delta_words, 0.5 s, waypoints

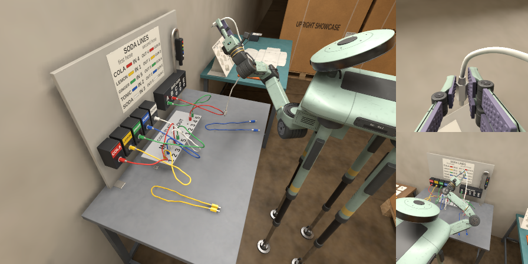R 100 280 1065, -45 -57 68, 49 48 73, 17. Base. Camera 915, -1 66 75, 100 1 0

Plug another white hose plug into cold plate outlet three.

R right 36 down 100 away 66 tipaway 0 close 17 B500500500
